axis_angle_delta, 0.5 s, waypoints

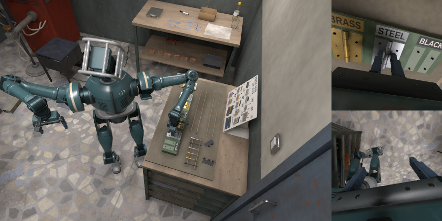R 257 -327 350, 0 0 -100, 0 -100 0, 110. L 270 360 56, 1 1 -100, 85 -53 0, 21. Base. Camera 980 38 1317, -57 21 -79, 27 96 5

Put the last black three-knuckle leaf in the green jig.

right position: 0.0 0.0 0.0
left position: 0.5 0.3 1.0; rotation: -0.01 -0.02 1.00 1.5; gripper: 2.1
base: 0.0 0.0 0.0
